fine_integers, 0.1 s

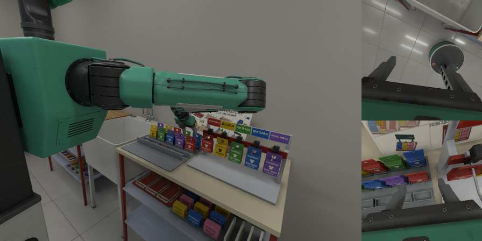R 578 -314 159, 56 -13 -82, -24 -97 0, 70. L 401 503 375, 0 0 -100, 0 -100 0, 110. Base. Camera -276 -592 481, 89 35 -28, 38 -92 6
57818,-31435,15857,29115,-3511,9152,6954,40122,50256,37500,31378,-3,-34,11000,0,0,0

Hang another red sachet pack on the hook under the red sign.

58246,-30059,13276,29136,-3462,9200,6954,40098,50235,37497,31376,-5,-32,11000,-3,4,4
